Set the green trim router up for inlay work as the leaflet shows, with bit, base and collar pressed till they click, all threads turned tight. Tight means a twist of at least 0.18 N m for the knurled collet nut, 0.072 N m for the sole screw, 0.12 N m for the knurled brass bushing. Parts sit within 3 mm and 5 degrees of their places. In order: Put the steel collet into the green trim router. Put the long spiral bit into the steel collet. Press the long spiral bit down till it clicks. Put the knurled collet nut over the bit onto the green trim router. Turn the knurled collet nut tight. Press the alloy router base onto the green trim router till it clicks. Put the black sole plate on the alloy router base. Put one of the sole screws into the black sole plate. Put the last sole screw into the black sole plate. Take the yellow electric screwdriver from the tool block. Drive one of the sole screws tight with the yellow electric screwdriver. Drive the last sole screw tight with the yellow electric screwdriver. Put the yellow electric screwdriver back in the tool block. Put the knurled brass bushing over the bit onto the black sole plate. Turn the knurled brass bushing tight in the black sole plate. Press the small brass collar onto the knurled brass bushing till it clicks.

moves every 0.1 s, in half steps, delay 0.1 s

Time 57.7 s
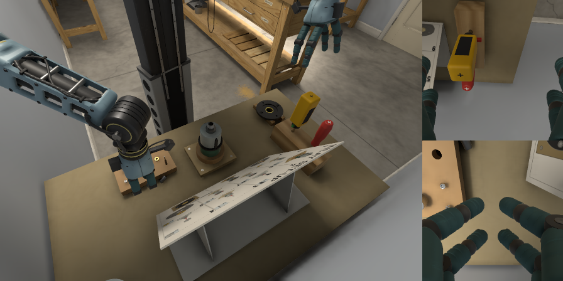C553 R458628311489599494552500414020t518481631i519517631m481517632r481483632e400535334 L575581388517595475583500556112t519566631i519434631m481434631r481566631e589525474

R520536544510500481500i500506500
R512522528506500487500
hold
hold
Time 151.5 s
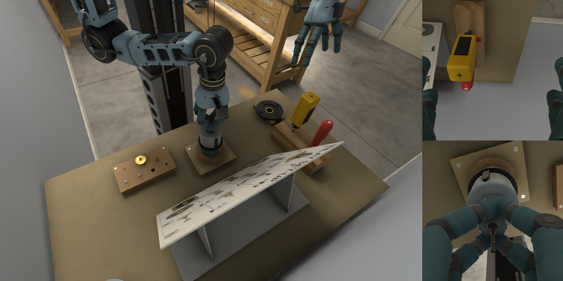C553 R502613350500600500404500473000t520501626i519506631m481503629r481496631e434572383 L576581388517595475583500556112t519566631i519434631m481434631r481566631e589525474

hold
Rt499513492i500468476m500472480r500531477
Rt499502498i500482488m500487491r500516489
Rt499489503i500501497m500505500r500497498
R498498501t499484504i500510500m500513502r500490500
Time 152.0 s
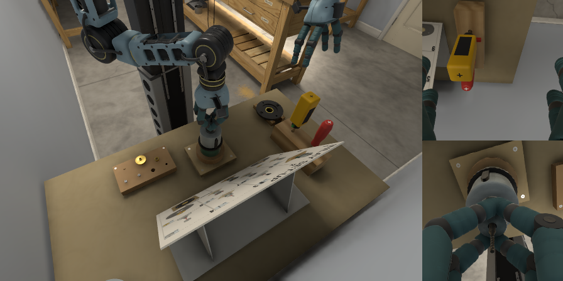C553 R502613350500600500404500473000t520501626i519505631m481502629r481495631e434572383 L575581388517595475583500556112t519566631i519434631m481434631r481566631e589525474

Rt499486505m500513503r500490501
Rt499488504i500512502m500514503r500489502
Rt499495502i500509502m500508502r500492502
Rt499499500i500503501m500502501r500497501
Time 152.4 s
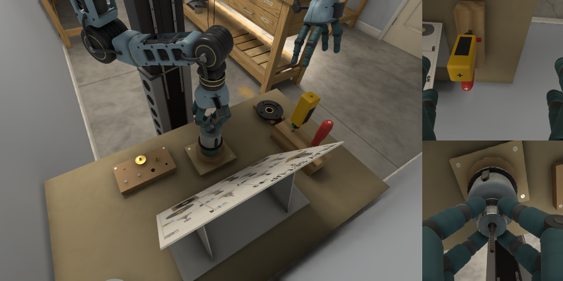C553 R502613351500600500404500473012t519485631i519514630m481514631r481487631e434572383 L575581388517595475583500556112t519566631i519434631m481434631r481566631e589525474

Ri500499500r500501500
Rm500498500r500502500
R498500501500476500500t500501500e492500477
R498500501500434500500
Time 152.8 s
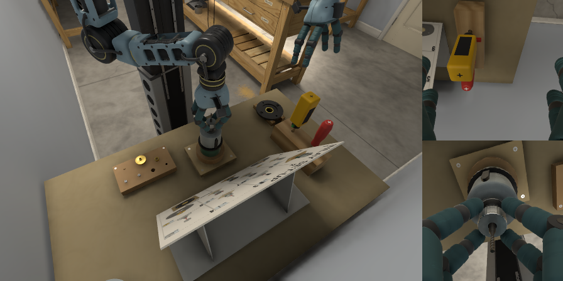C553 R502613350500600500404500472015t518484631i519516631m481516631r481485631e434572383 L575581388517595475583500556112t519566631i519434631m481434631r481566631e589525474

R496500501500392500500
R496500499500370500500
R496500499500362500500e471482413
R496498499500362500500
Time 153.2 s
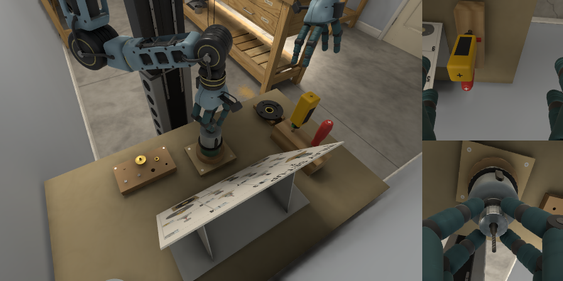C553 R502613351500600499436499424014t518485631i519515631m481515631r481485631e431571374 L575581388517595475583500556112t519566631i519434631m481434631r481566631e589525474

R496498501502362499500
R498498501502362499500
R498500501503360501500
R498500501503360501500
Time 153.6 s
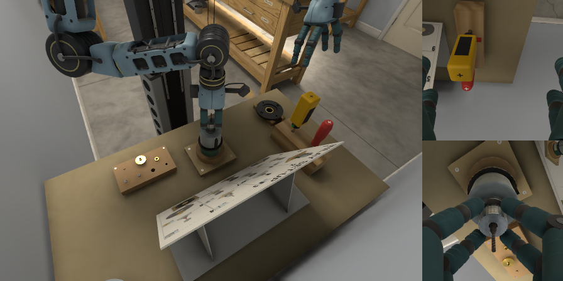C553 R502613351500600499511499401014t518485631i519515631m481515631r481485631e427568360 L575581388517595475583500556112t519566631i519434631m481434631r481566631e589525474

R498500501503360501500
R498498501502362499500
R498498501502362499500
R496500501502362499500
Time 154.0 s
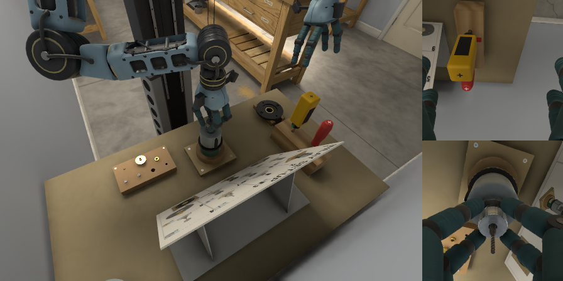C553 R502613351500600500579500439014t518485631i519515631m481515631r481485631e426562349 L575581388517595475583500556112t519566631i519434631m481434631r481566631e589525474

R498500501502362499500
R498500501500362500500
R498498501500360500500
R498498501500360500500
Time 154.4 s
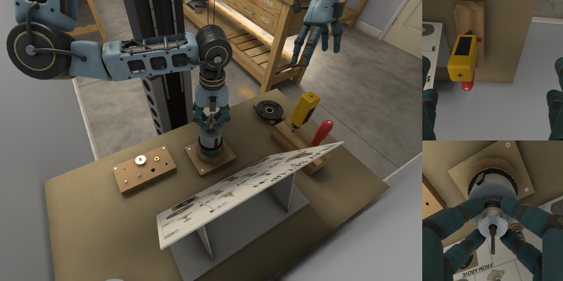C553 R502613350500600500599500515014t518485631i519515631m481515631r481485631e426557340 L575581388517595475583500556112t519566631i519434631m481434631r481566631e589525475

R498498501501360502500
R498500501501362502500
R498500501500362500500
R496500501502362499500
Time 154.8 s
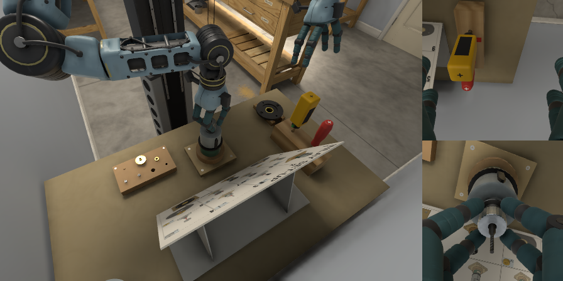C553 R502613350500600499557501582014t518485631i519515631m481515631r481485631e428551334 L575581388517595475583500556112t519566631i519434631m481434631r481566631e589525475

R498498501502360499500
R498498501501360502500
R498498501500360500500
R498498501500362500500
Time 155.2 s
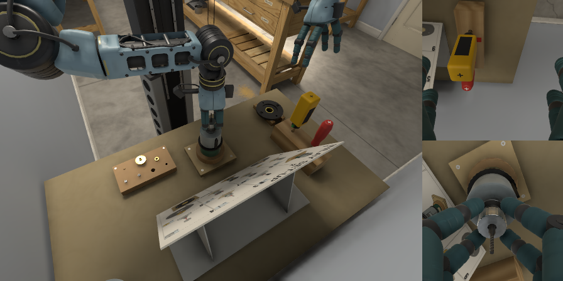C553 R502613350500600500480500598014t518485631i519515631m481515631r481485631e429546329 L575581388517595475583500556112t519566631i519434631m481434631r481566631e589525475

R498498501500362500500
R498498501500360500500
R498500501500384500500
R498500501500428500500
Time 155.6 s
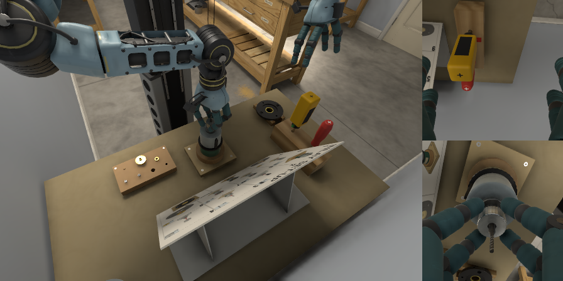C553 R502613350500600500416500554014t518485631i519515631m481515631r481485631e432542326 L575581388517595475583500556112t519566631i519434631m481434631r481566631e589525475

R498500501500468500500
hold
hold
hold
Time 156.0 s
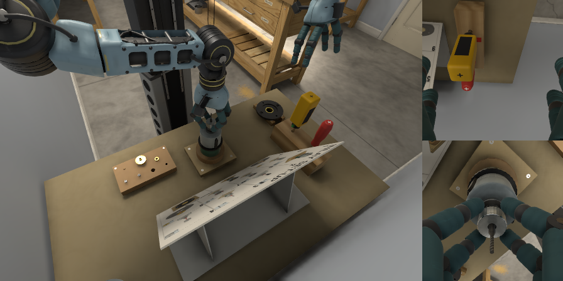C553 R502613350500600500406500534014t518485631i519515631m481515631r481485631e432540325 L575581388517595475583500556112t519566631i519434631m481434631r481566631e589525475

Rt500506500i500495500m500494500r500506500
hold
Rt500506500m500494500r500506500
Rt500506499i500495500m500494499r500501499
Rt500501499i500495500m500499499
Ri500495500
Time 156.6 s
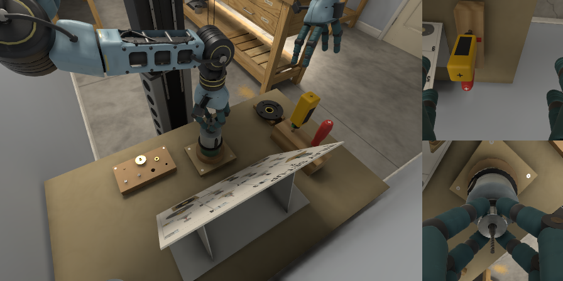C553 R502613350500600500406500534003t518491632i519510631m481510632r481489632e432540325 L575581388517595475583500556112t519566631i519434631m481434631r481566631e589525475

Ri500495500
Rt500511495i500487493m500484493r500515493
Rt500520490i500475484m500472484r500529484
Rt500526485i500467474m500464474r500537475
Rt500518490i500475482m500474483r500526484
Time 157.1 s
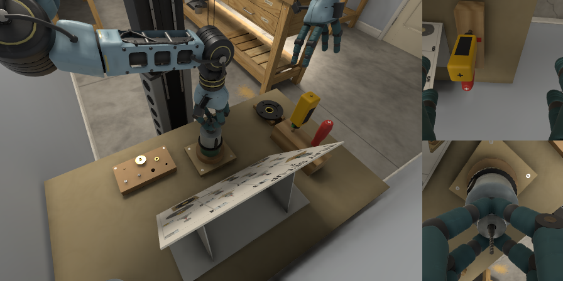C553 R502613350500600500406500534000t519494630i519505630m481504629r481494629e432540325 L575581388517595475583500556112t519566631i519434631m481434631r481566631e589525475

Rt500515492i500477485m500478486r500522487
R498496501500508500500
R498498501500546500500
R498498501500588500500r500523486
R498498501500622500500
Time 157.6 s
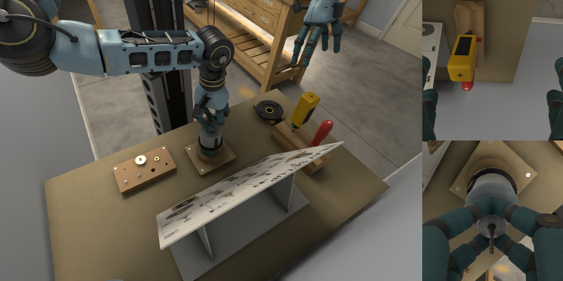C553 R502613350500600500408500540000t519495629i519505630m481504630r481494630e432541325 L575581388517595475583500556112t519566631i519434631m481434631r481566631e589525475

R498498501500634500500t499516491i500475483m500476484r500524484
R498498501500638500500t499519489i500472480m500472481r500528481
R498498501500640500500t499521487i500470477m500470477r500530478
R498498501498640501500t499522487i500468476m500468476r500532477
